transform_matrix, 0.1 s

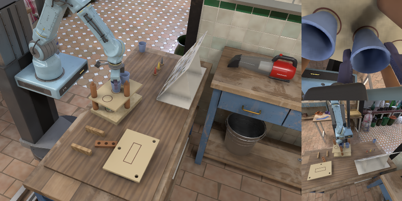R 503 -9 173, 0 1 -100, 41 -91 -1, 49. Base. Camera 1038 -972 1049, -25 69 -68, 93 37 4
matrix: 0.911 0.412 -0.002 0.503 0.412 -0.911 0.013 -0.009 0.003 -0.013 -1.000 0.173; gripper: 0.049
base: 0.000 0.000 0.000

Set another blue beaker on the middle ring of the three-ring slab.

matrix: 0.911 0.412 -0.003 0.503 0.412 -0.911 0.013 -0.009 0.003 -0.013 -1.000 0.172; gripper: 0.063
